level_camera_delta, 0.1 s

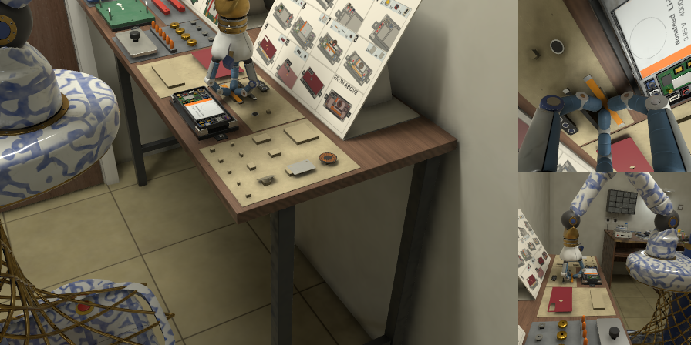R -67 626 1132, -4 100 -2, -84 -2 55, 10, tips 0 -13 132, 12 7 132, -11 6 132. Base. Camera 1436, -1 60 80, 100 2 0

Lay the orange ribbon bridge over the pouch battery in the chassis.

R500499500500500500490t500501499i497499499m502499499 B500500500
